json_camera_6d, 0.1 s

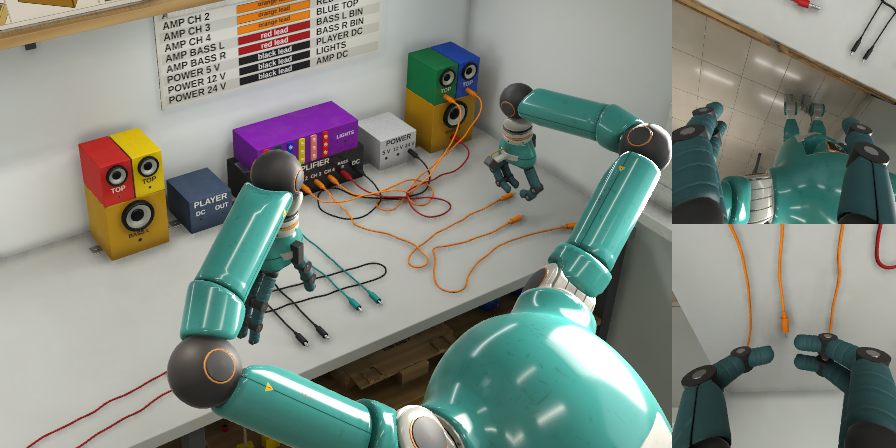R 386 -66 2167, 11 76 64, -59 -47 66, 19, tips 0 -19 129, 12 18 131, -12 18 131. L -86 126 1550, -1 83 56, 59 -44 67, 126, tips 0 75 145, 12 -74 147, -12 -74 147. Base. Camera 1231, 2 -83 -56
{"right": {"position": [0.386, -0.066, 2.167], "rotation": [-0.798, 0.453, -0.397, -0.592, -0.468, 0.656], "gripper": 0.019, "thumb": [0.000, -0.019, 0.129], "index": [0.012, 0.018, 0.131], "middle": [-0.012, 0.018, 0.131]}, "left": {"position": [-0.086, 0.126, 1.550], "rotation": [-0.805, -0.342, 0.484, 0.593, -0.444, 0.672], "gripper": 0.126, "thumb": [0.000, 0.075, 0.145], "index": [0.012, -0.074, 0.147], "middle": [-0.012, -0.074, 0.147]}, "base": [0.000, 0.000, 0.000]}

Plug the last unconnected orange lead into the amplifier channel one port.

{"right": {"position": [0.385, -0.054, 2.175], "rotation": [-0.793, 0.457, -0.402, -0.599, -0.466, 0.652], "gripper": 0.019, "thumb": [0.000, -0.019, 0.129], "index": [0.012, 0.017, 0.131], "middle": [-0.012, 0.018, 0.131]}, "left": {"position": [-0.085, 0.126, 1.550], "rotation": [-0.805, -0.342, 0.485, 0.593, -0.444, 0.672], "gripper": 0.126, "thumb": [0.000, 0.075, 0.145], "index": [0.012, -0.074, 0.147], "middle": [-0.012, -0.074, 0.147]}, "base": [0.000, 0.000, 0.000]}
